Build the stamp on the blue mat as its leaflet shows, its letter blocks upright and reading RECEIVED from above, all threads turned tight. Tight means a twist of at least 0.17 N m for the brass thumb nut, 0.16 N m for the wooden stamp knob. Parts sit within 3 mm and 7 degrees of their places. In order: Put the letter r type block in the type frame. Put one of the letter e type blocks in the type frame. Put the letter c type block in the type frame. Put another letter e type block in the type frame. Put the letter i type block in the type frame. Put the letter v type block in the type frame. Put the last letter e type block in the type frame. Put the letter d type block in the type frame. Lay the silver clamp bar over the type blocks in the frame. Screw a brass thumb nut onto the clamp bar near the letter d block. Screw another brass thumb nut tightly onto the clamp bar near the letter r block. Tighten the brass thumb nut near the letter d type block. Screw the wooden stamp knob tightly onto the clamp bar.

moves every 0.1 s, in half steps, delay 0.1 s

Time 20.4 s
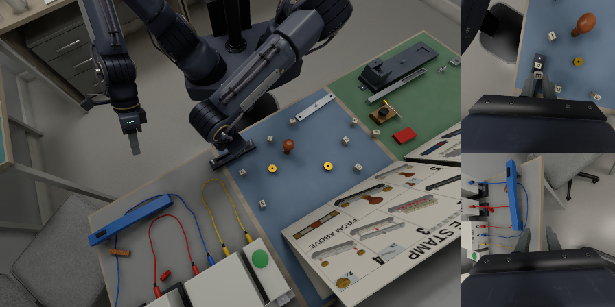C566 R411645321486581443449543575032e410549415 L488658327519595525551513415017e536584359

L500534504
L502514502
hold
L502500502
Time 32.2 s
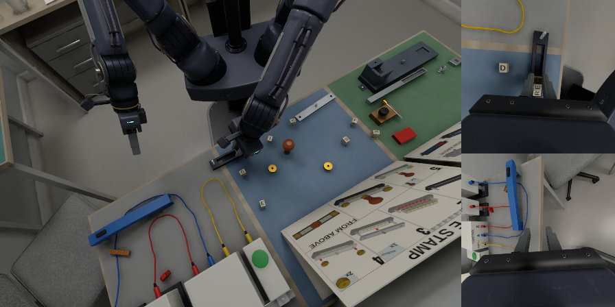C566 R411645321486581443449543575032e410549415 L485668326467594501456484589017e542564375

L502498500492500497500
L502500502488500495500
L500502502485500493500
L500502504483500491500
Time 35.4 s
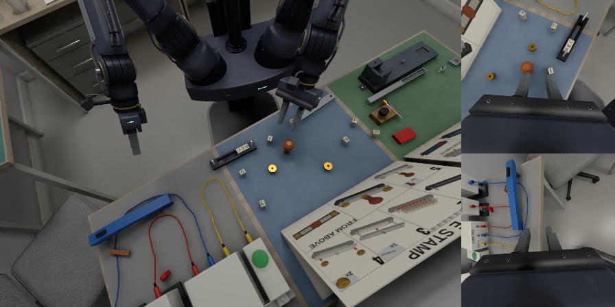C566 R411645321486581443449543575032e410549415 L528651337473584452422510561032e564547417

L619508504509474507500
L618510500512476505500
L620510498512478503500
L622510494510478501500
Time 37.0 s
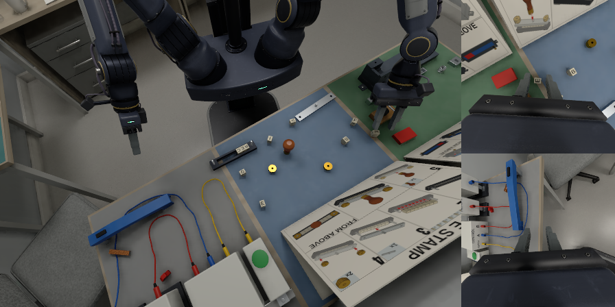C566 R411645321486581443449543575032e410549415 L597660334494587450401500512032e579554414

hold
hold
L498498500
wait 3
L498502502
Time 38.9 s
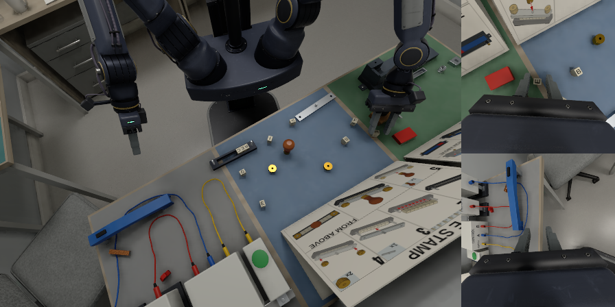C566 R411645321486581443449543575032e410549415 L596667333495587451401500511032e582556410

L498510500
L498508502
hold
L500500502
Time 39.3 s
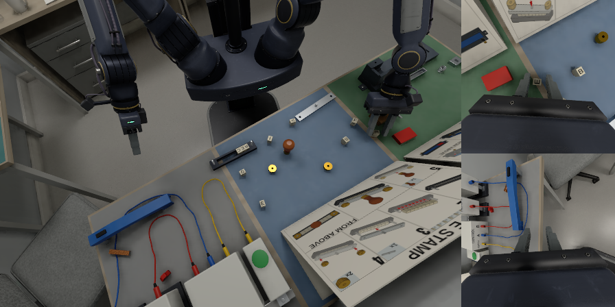C566 R411645321486581443449543575032e410549415 L596669333495587451401500511032e583557409

hold
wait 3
L502498502
hold
L502498502
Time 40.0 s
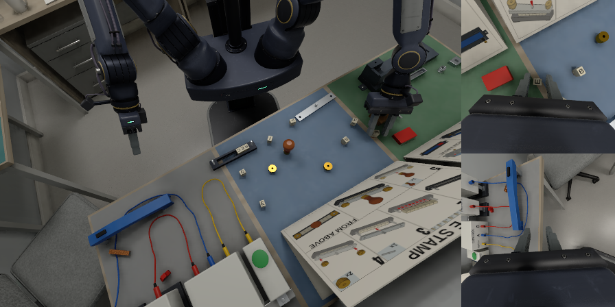C566 R411645321486581443449543575032e410549415 L596669333495587451401500511032e583557409

hold
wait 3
L500498500500500500478
hold
hold
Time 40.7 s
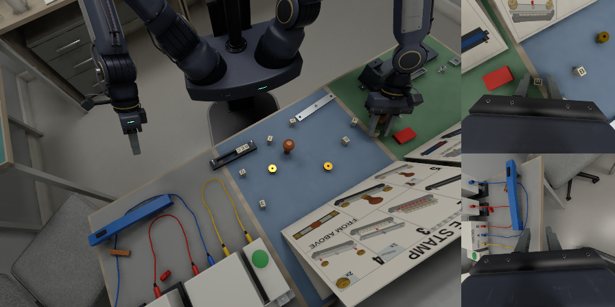C566 R411645321486581443449543575032e410549415 L597669333495587451401500511032e583558409

hold
hold
hold
hold
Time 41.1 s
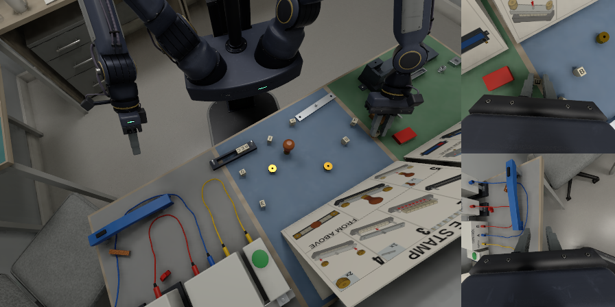C566 R411645321486581443449543575032e410549415 L597669333495587451401500511017e583557409

hold
L498486502
L498462502500502500500
L474444502498510502500
L432440503494520502500
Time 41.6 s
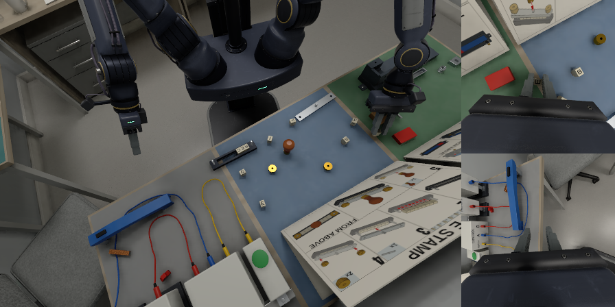C566 R412645321486581443449543575032e410549415 L596666333494587451401500512017e581556411

L396448501490526503500
L378460500486526505500
L374472498488524505500
L376476500490522503500
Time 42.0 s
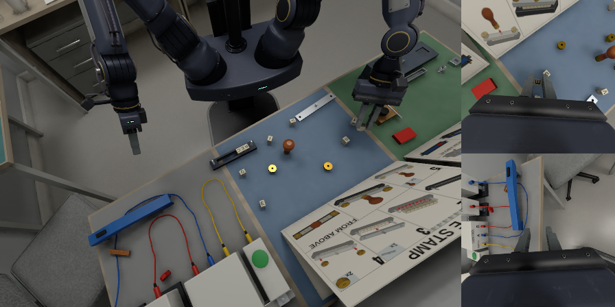C566 R411645321486581443449543575032e410549415 L577655333484583447404499528017e576551419

L376478502494524502500
L372476503500526504500
L374480502508528505500
L370484505515534509500
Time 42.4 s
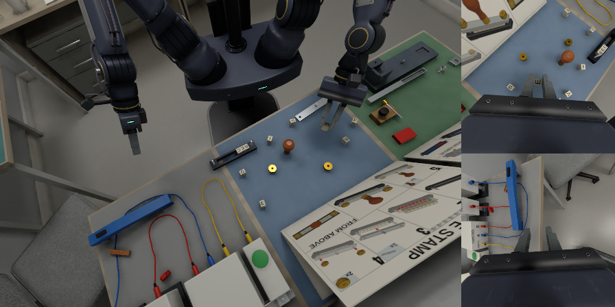C566 R411645321486581443449543575032e410549415 L550650333473581447411499545017e572549421

L372492505519536515500
L370502505523540518500e497516424
L371508497521540519500
L375512486513536513500
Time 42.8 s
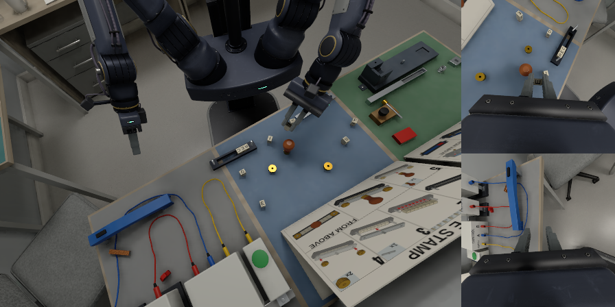C566 R411645321486581443449543575032e410549415 L518649334452583472429481568017e568552405

L378514476504532504500
L386516468498526494500
L395526463493526488500
L407540464491526489500
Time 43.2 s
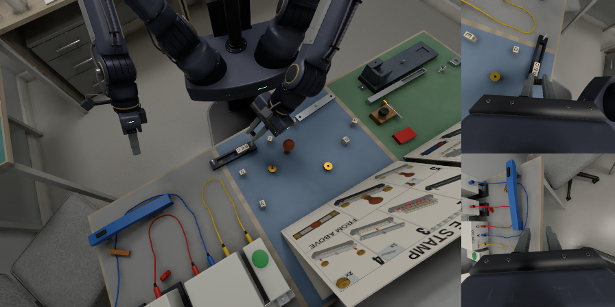C566 R411645321486581443449543575032e410549415 L495652329446583486445477580017e560556390

L436548472491520491500
L473548488494510496500
L496538498496504500500
hold
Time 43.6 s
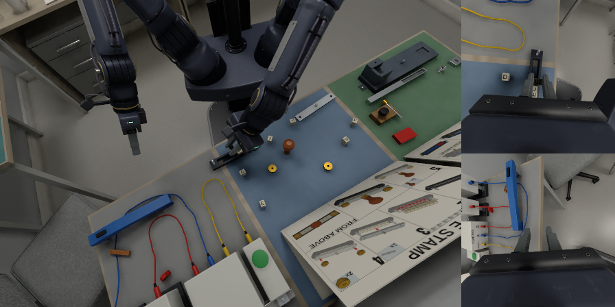C566 R411645321486581443449543575032e410549416 L480662324450586490456485588017e548562378

L504502500
hold
hold
hold
hold
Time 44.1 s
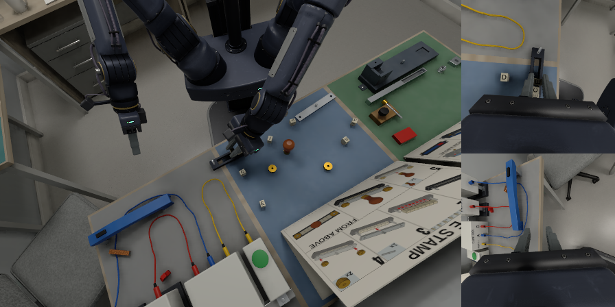C566 R411645321486581443449543575032e410549416 L481664324450586489456485589017e548563376

hold
hold
L502498502
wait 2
L504500504500502500500
L508500503
L508502503500502500500
L504506502
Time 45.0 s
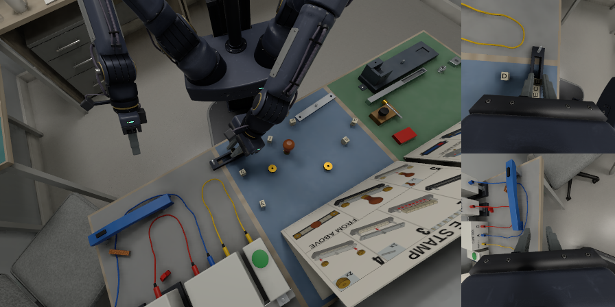C566 R411645321486581443449543575032e410549416 L482665324450586490457485589017e549564376

L502510502
L500510502
L500508502
L502504500
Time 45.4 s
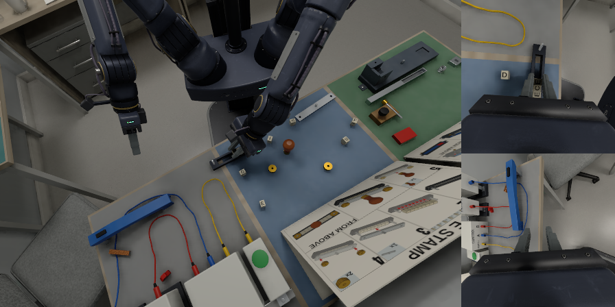C566 R411645321486581443449543575032e410549416 L482667324450586490457485589017e549564375

L502500498498500500500
hold
L502500500492500497500
L502500502485500493500
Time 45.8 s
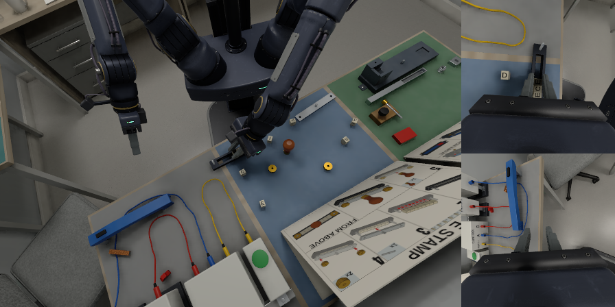C566 R411645321486581443449543575032e410549416 L482667323450586490458486589017e549565375

L500502504484500493500
L500502504484500493500
L502502504487500493500
L502504504
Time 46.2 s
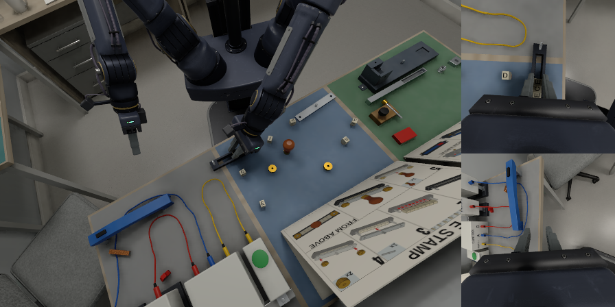C566 R411645321486581443449543575032e410549415 L482668324454587480457498590017e546562378

L502506504
L504506504
hold
hold
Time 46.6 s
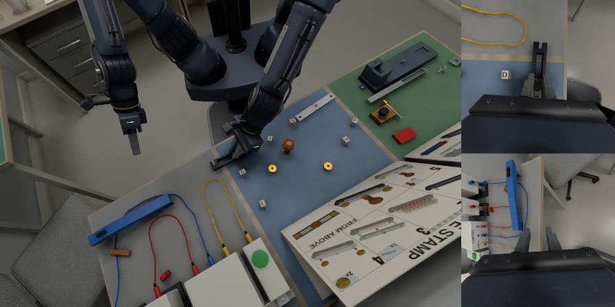C566 R411645321486581443449543575032e410549415 L482669324456587478457501590017e544562378

L502500504500500500515
hold
hold
hold
hold
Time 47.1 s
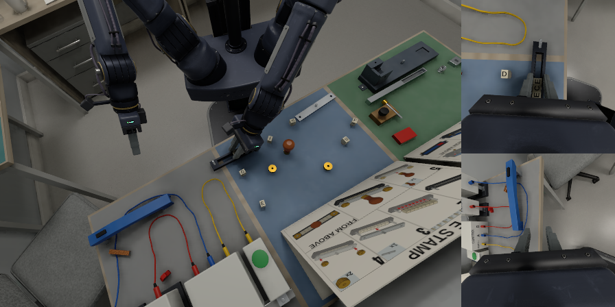C566 R411645321486581443449543575032e410549415 L483669324455587478457501590028e545562378

hold
R504498504 L500494500
R525498512501504490500 L500476500
R554500522505510480500 L506454502500498502500
